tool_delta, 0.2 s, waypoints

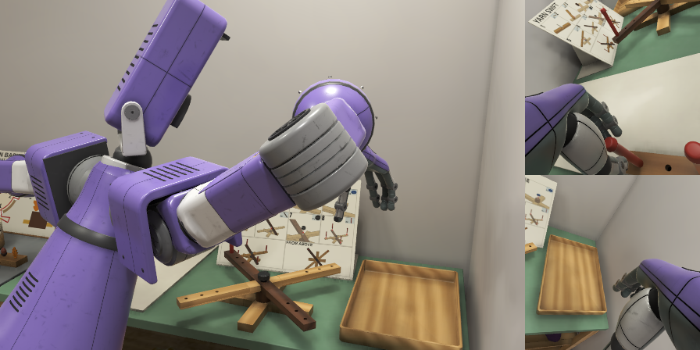R 182 319 935, 0 100 0, 76 0 65, 96, tips 15 -12 123, 21 106 124, 4 106 125, -13 107 122. L -486 592 1472, 0 100 0, -97 0 -24, 25, tips 15 -26 124, 24 -66 125, 6 -66 126, -10 -40 66. Base. Camera 699, 0 26 97, 100 0 0

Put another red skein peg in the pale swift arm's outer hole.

R500500500500500500500 L500500508500501500480t499492500i500512500m500513500r500500500 B500500500
